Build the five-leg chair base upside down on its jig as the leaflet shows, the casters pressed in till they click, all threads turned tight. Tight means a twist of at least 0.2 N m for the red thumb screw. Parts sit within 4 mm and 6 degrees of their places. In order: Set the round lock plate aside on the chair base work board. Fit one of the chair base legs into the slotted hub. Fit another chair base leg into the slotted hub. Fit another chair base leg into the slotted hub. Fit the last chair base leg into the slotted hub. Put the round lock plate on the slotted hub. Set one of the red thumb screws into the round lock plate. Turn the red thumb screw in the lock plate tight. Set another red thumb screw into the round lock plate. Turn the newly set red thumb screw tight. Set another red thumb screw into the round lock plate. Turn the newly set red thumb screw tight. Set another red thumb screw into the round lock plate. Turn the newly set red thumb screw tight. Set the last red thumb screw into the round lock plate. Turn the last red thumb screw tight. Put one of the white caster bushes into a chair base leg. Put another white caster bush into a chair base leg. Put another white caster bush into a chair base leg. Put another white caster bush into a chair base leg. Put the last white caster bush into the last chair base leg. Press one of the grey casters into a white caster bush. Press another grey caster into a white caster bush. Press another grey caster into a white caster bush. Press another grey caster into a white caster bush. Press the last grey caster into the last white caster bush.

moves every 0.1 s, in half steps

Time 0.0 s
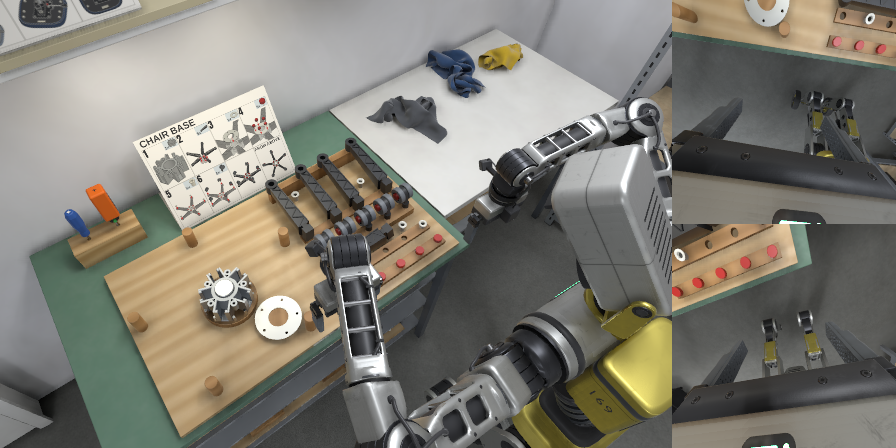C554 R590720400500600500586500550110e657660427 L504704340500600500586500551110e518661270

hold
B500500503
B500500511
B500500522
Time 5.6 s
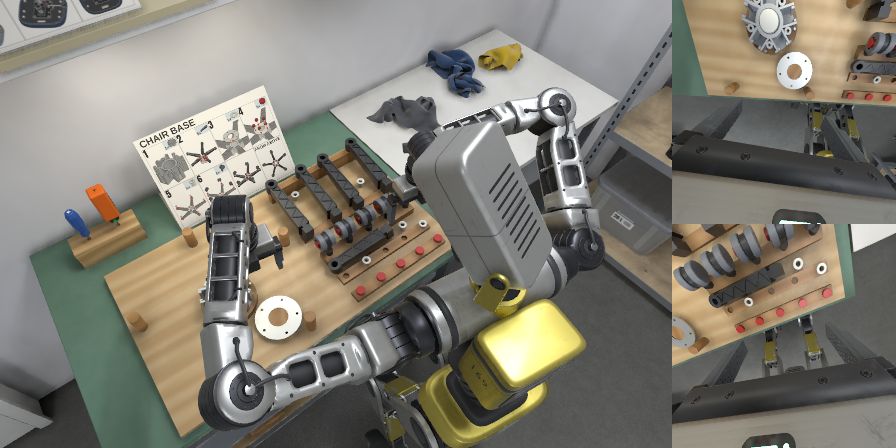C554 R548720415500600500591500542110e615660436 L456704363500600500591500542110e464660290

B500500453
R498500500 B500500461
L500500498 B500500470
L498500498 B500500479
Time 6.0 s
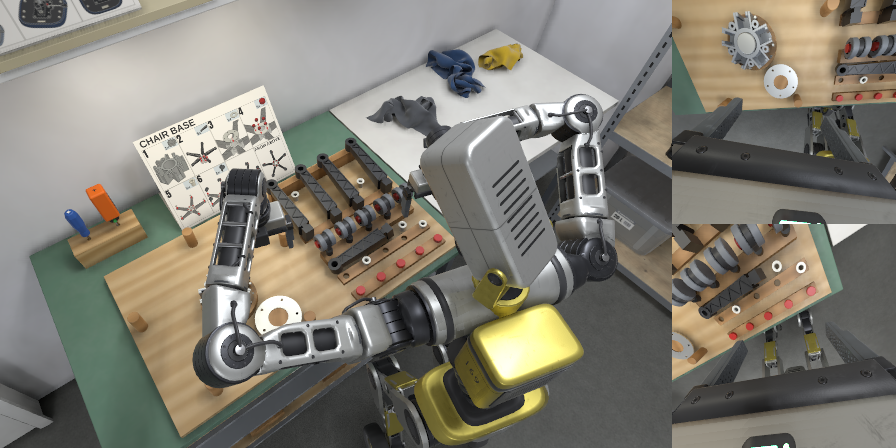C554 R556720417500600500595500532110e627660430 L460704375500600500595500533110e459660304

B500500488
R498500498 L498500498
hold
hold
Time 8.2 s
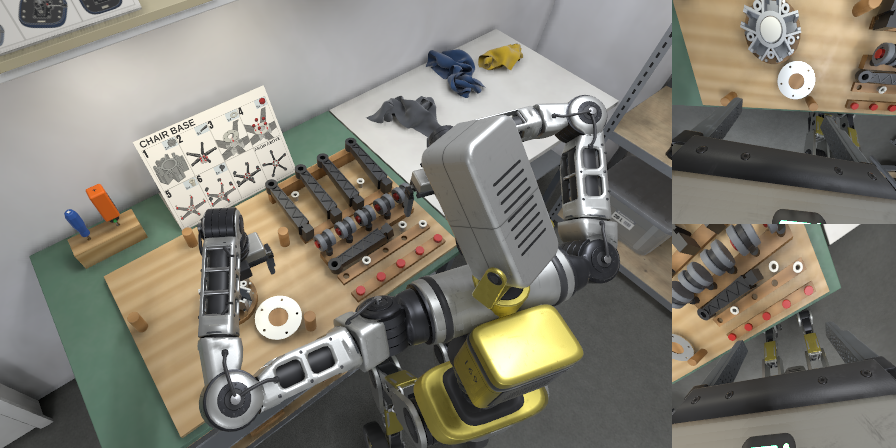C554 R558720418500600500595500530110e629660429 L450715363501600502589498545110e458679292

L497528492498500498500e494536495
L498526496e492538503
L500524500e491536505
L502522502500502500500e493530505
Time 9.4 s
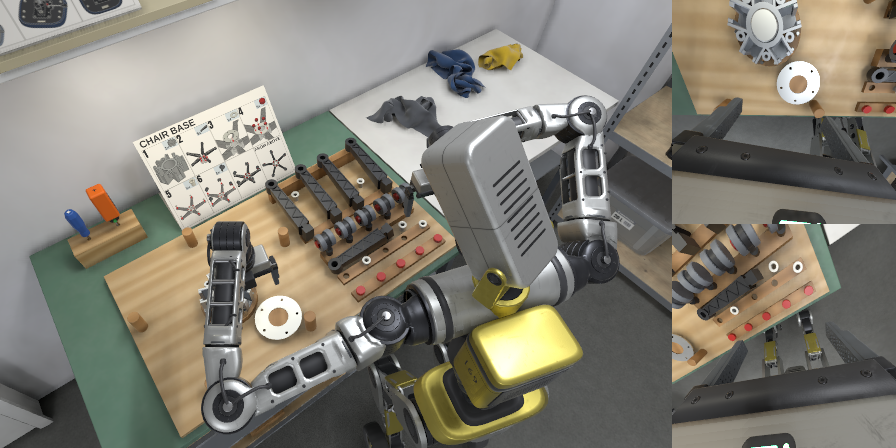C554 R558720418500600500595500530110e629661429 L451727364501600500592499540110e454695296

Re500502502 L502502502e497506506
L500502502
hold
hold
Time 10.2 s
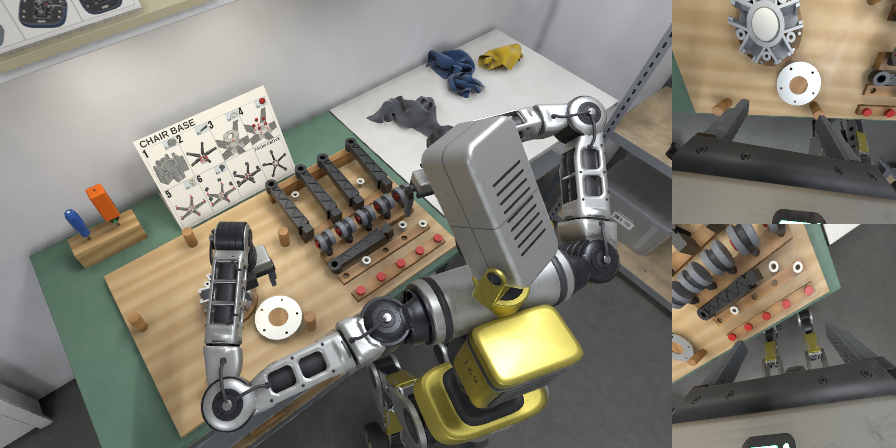C554 R558720418500600500595500530110e629661430 L451728364500600500590500544078e454696296

L505556493500482500468
L503582492500482500500
L503600494500484500500
Re498500500 L502602496500490500500e507502489
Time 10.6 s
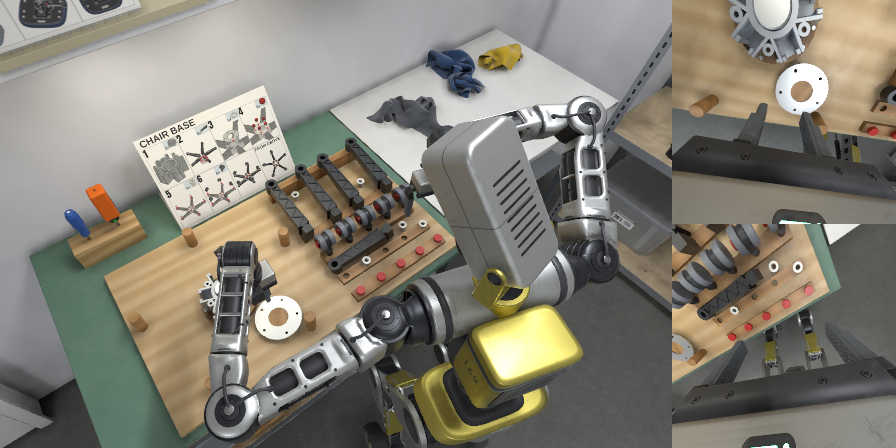C554 R558720418500600500595500530110e629661430 L452743363500600499584500554046e457695291

L502594498500494500500
L500576500
L500560498
L500540498
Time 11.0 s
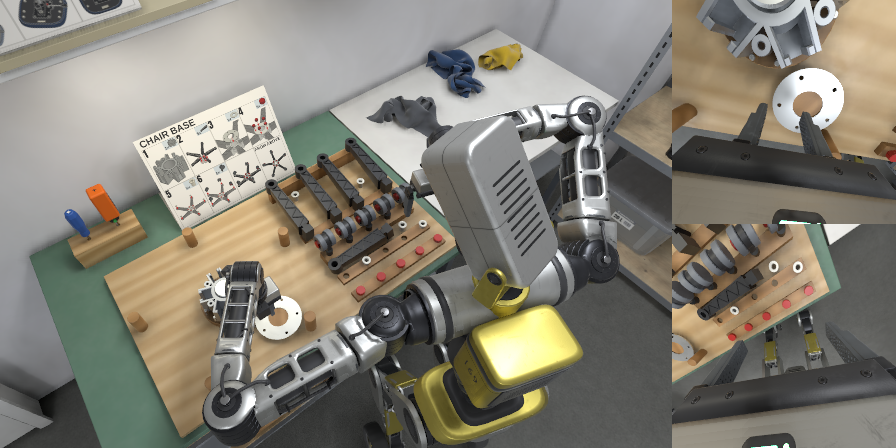C554 R558720418500600500595500530110e629661430 L452763362500600499582500558046e456695292

L500522500
L500510500
hold
hold
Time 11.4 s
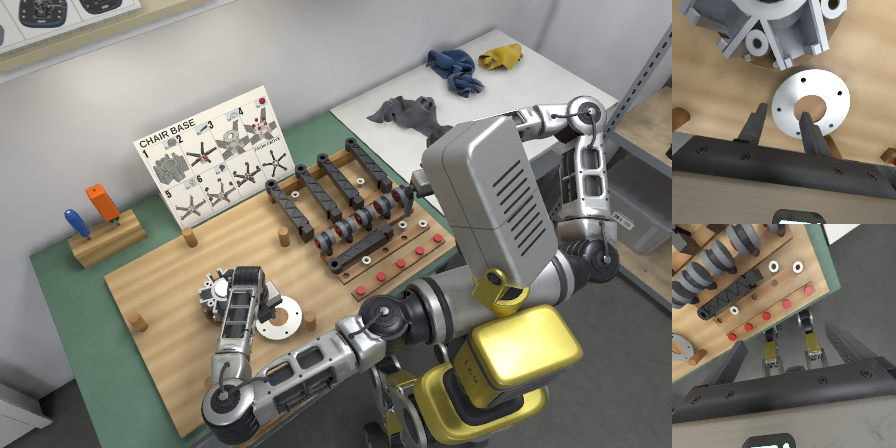C554 R558720418500600500595500530110e629661430 L452767362500600499582500558046e456695293

hold
L498504502502500500500
L498510502
L498522500
L498530500
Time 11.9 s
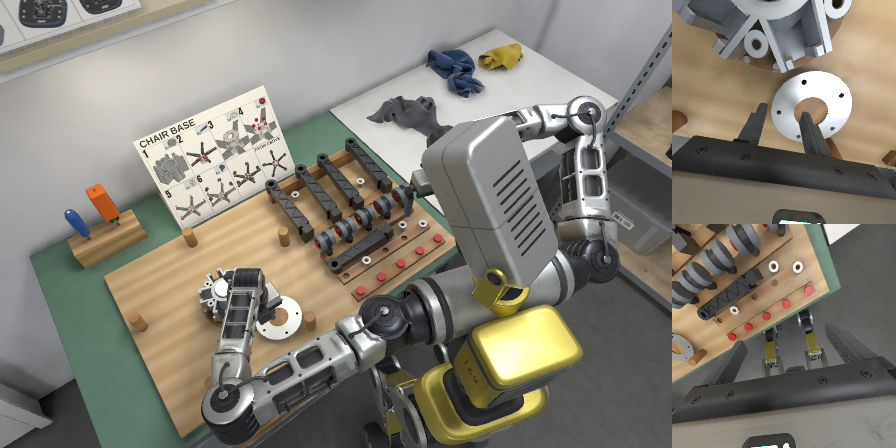C554 R558720418500600500595500530110e629661430 L452769362500600500582500558046e456695293

L500528500
L500520500
L500510502
L500504500
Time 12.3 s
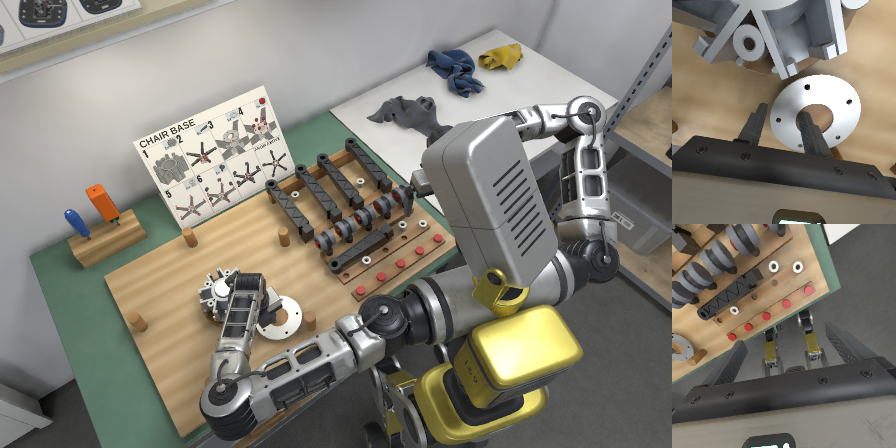C554 R558720418500600500595500530110e629661430 L452774363500600500582500558046e455695295

L500502500
hold
L500500500500500500460
L500500500500500500460
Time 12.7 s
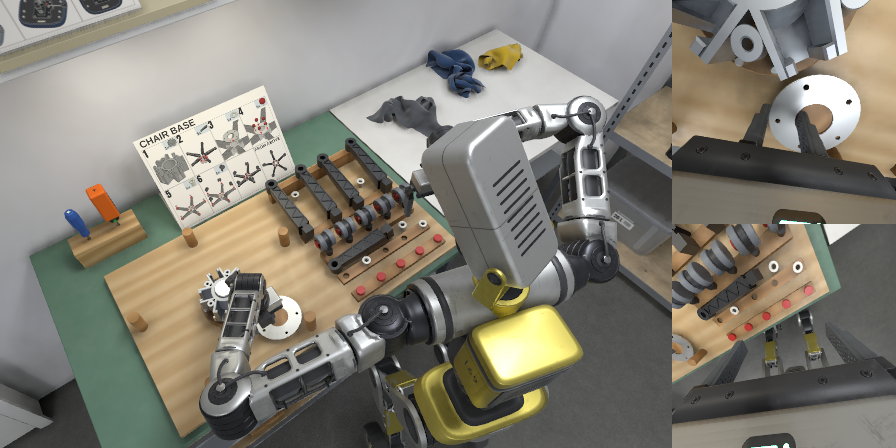C554 R558720418500600500595500530110e629661430 L452774363500600500582500558038e455695295

L500500500500500502462
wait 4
L500500500500500500500
hold
hold
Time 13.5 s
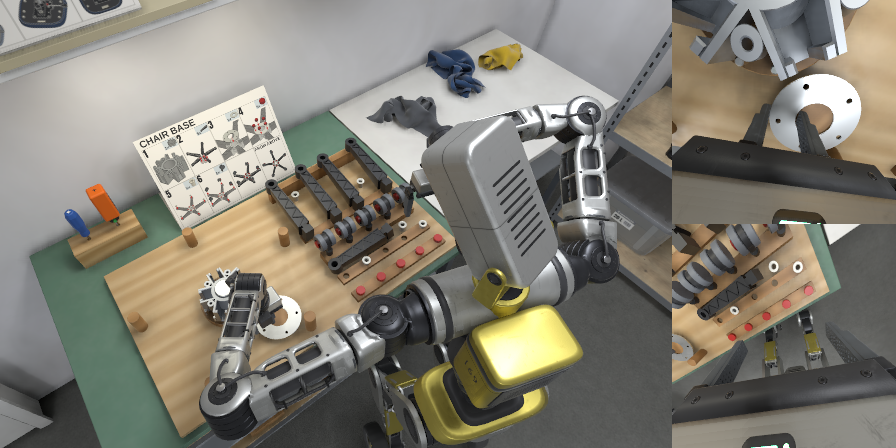C554 R558720418500600500595500530110e629661430 L452774363500600500582500558038e455695295

L500494500
L500486500
L501474506
L504466515502502500500
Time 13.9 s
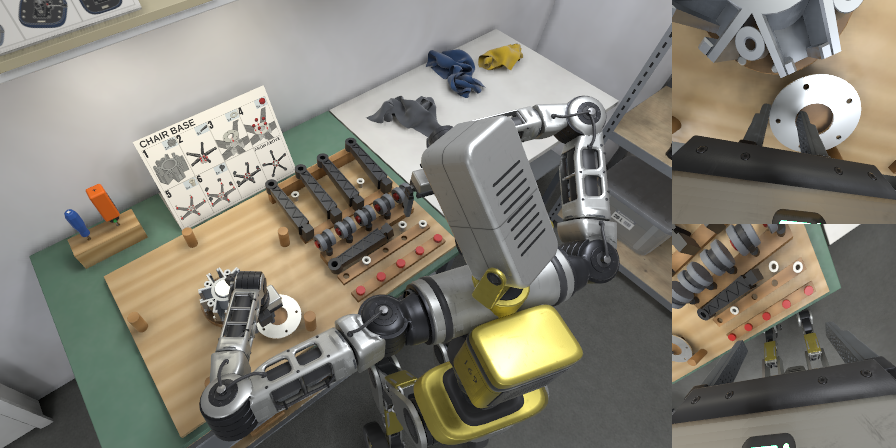C554 R558720418500600500595500530110e629661430 L452771363500600500582500558038e455695294

L508460531502506500500
L512460550500510498500
L516464568500514498500
L519470583500518500500
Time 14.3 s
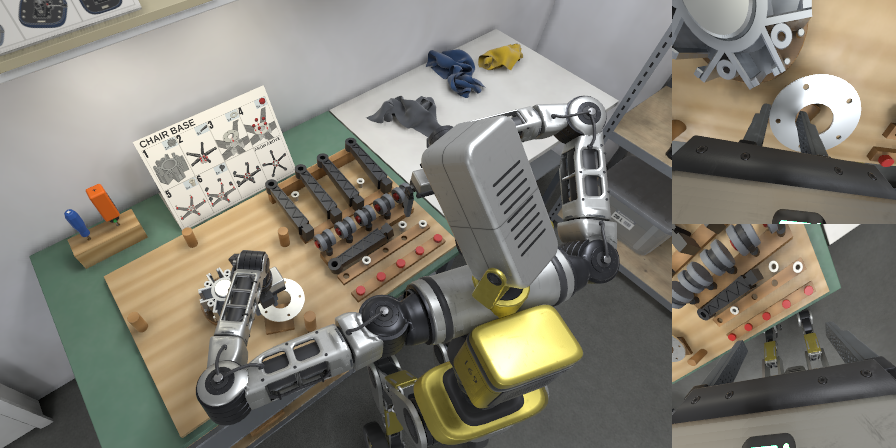C554 R558720417500600500595500530110e629661430 L454764371500600500585500553038e451695302

L521480595500520500500
L525492599500520498500
L522512587500518500500e483502593
L516526568502514500500e494502574
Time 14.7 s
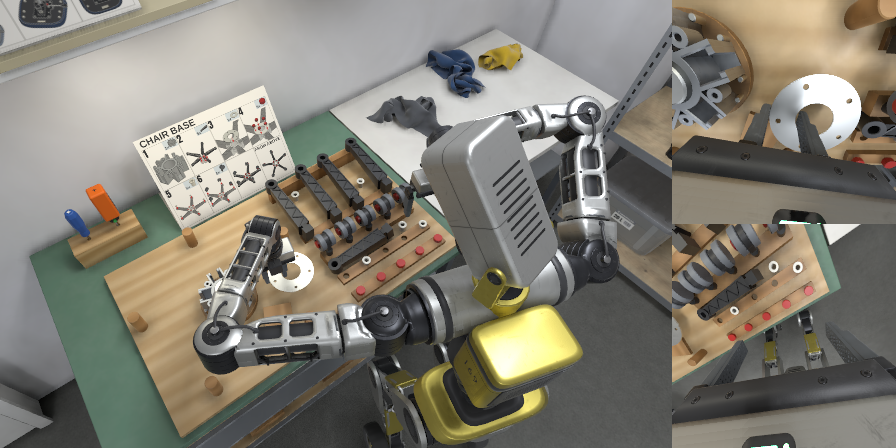C554 R558720418500600500595500530110e629661430 L459762394500600499592501538038e446696324

L509534543502510500500e498504550
L505538523e501508530
L503530510502502498500e500504514
L502518502
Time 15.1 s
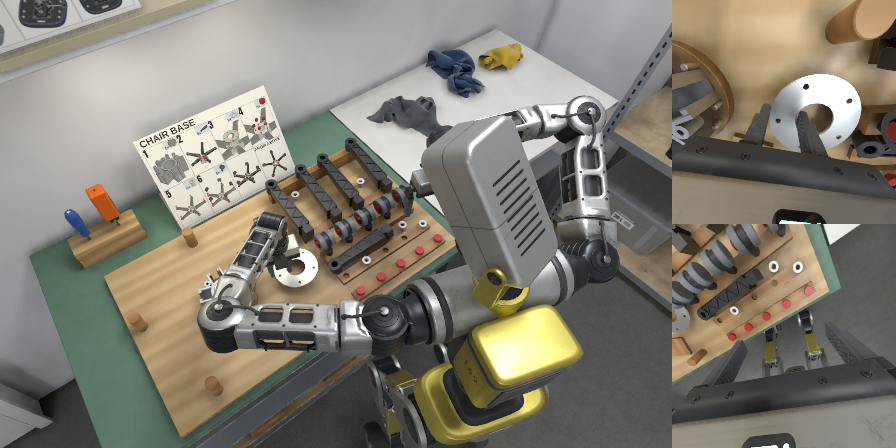C554 R558720418500600500595500530110e629661430 L461770400500600500594500534038e446697332

hold
hold
hold
L500500498
L500502498500498500500
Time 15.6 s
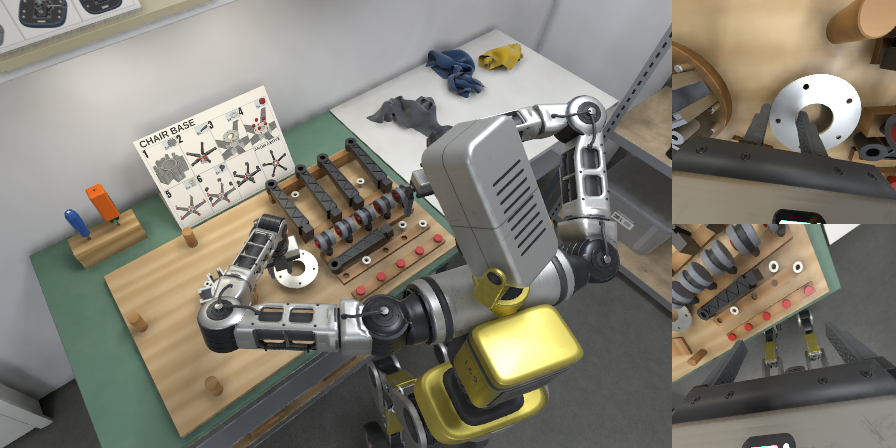C554 R558720418500600500595500530110e629661430 L461771400500600500594500534038e446697332

L500506498500496500500
L500508498
L500512498500498498500
L500516498
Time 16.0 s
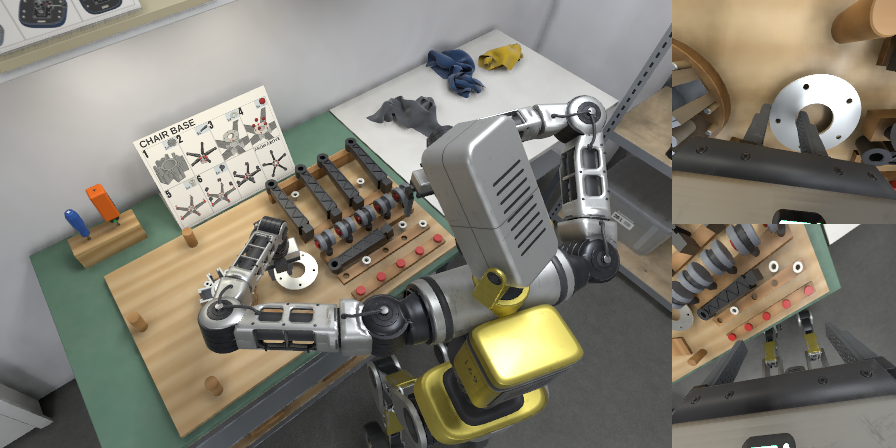C554 R558720418500600500595500530110e629661430 L461773400500600500593500536038e446698332

L502516500
L502514500
L500508500
L500504500500500500510
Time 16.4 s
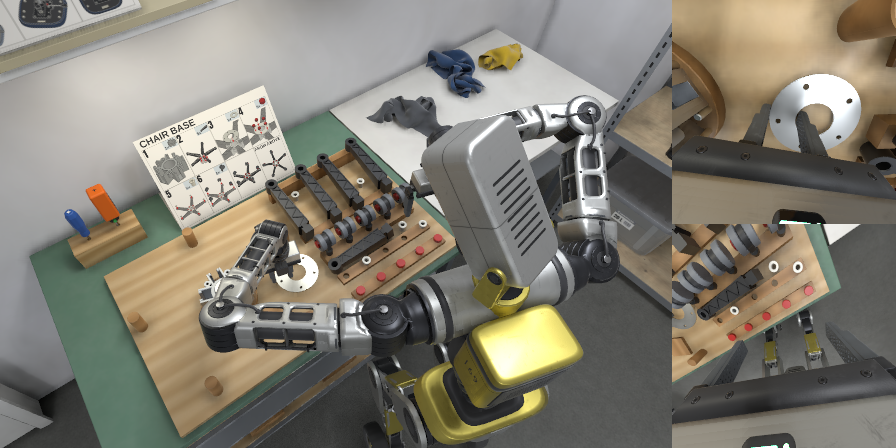C554 R558720418500600500595500530110e629661430 L461777400500600500593500536038e446699333

L500502500500500500508
hold
hold
L500498498
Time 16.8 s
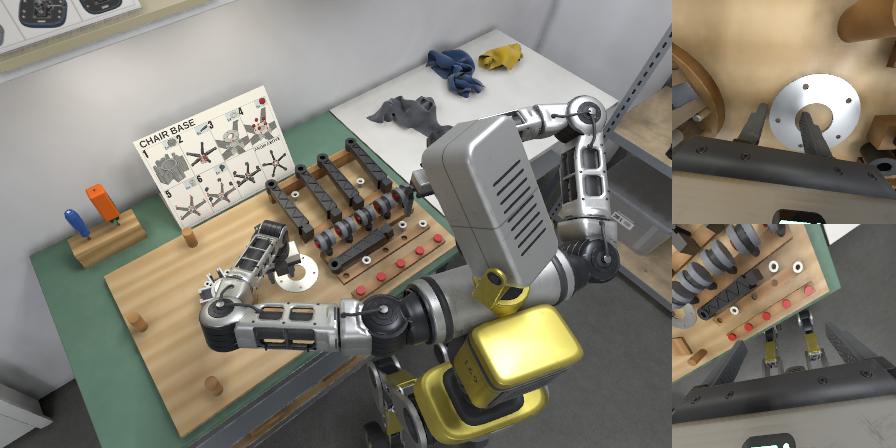C554 R558720418500600500595500530110e629661430 L461777400500600500593500536046e446699333

L500490500
L500480500
L500462500
L500444500
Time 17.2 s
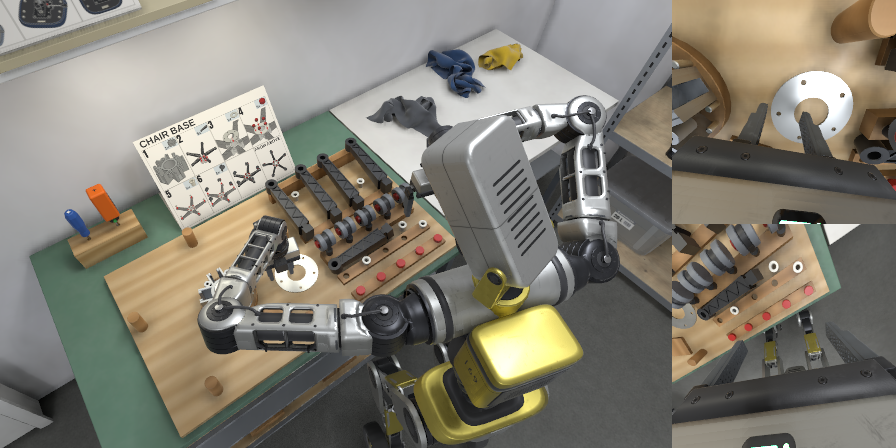C554 R558720418500600500595500530110e629661430 L461770400500600500593500536046e446698331

L500440500
L500446500
L500462500
L500476500
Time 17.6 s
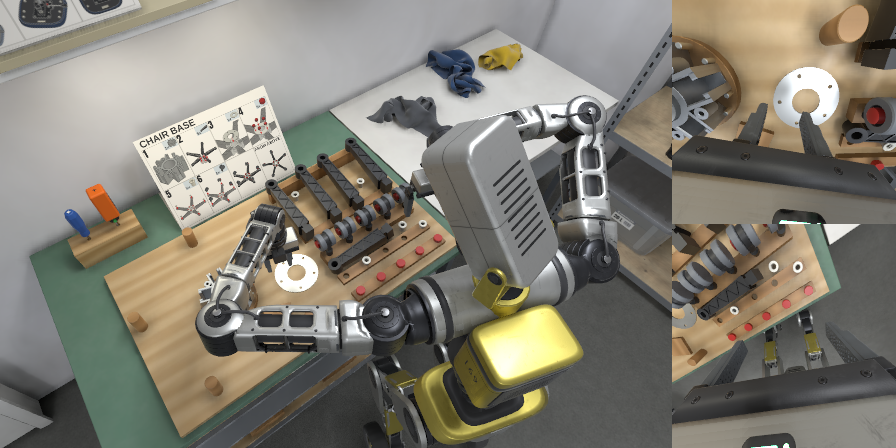C554 R558720418500600500595500530110e629661430 L461760400500600500593500536046e446696330

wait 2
L500500500
hold
L500498502
R506500501500502500500 L502492502
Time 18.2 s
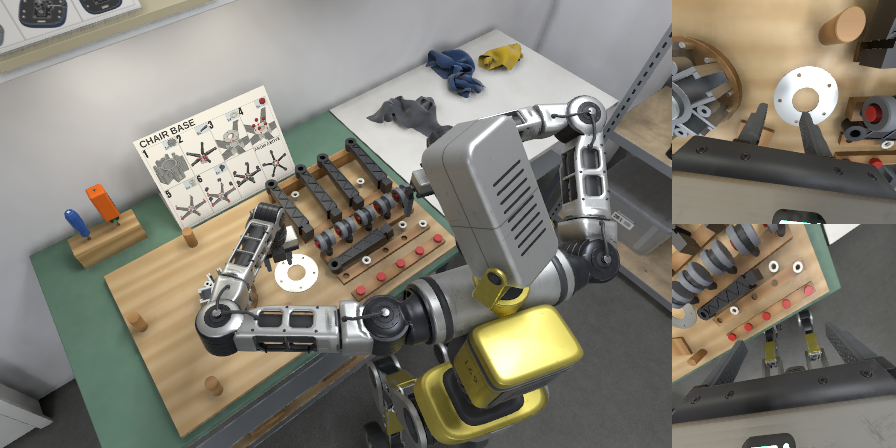C554 R558720418500600500595500530110e629661430 L461759400500600500593500536046e446695329

R516500504 L504482504
R528500505500506500500 L512470516502500502500
R539500509500508500500 L525462531504498502500
R553500512500510500500 L543462549506496503500
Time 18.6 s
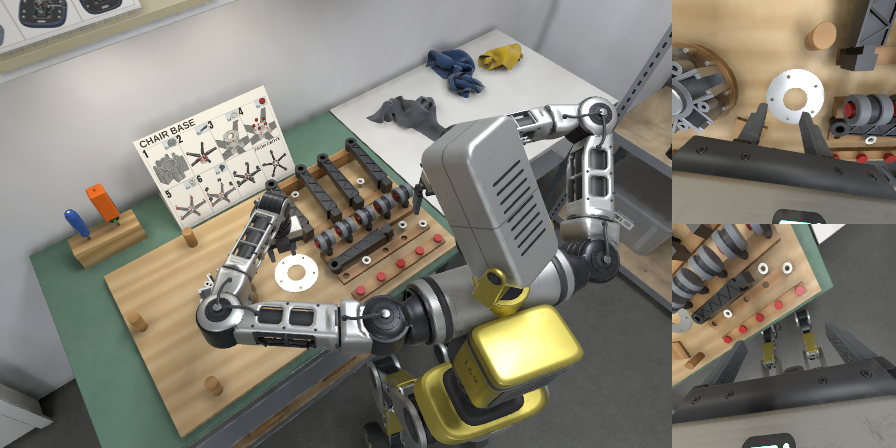C554 R565720419500600500597500526110e635661429 L465752405499600502593500537046e446694333

R563500513500512500500e566504489 L557466567510494503500e506482567
R571500514500514500500e575504482 L567474582511492505500
R577500517500516500500e581510479 L572480591511492505506
R585500518500518500500 L576486593512492503500
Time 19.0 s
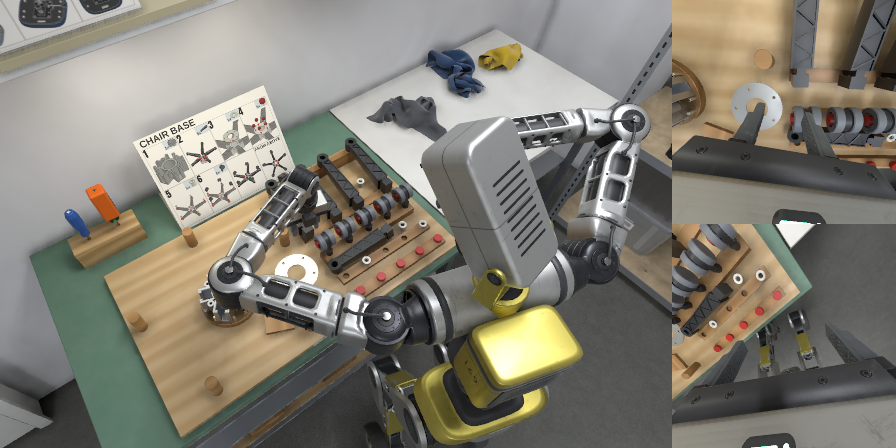C554 R581720422499600500599501514110e651663426 L480747423495599510591501542052e449691351

R590498518500518498500 L576492593514492504500
R594500519500518498500 L578496594513492506500
R596500521500520498500 L578498595513492506500
R598500521500520500500e583536447 L578502595514492504500e565496586
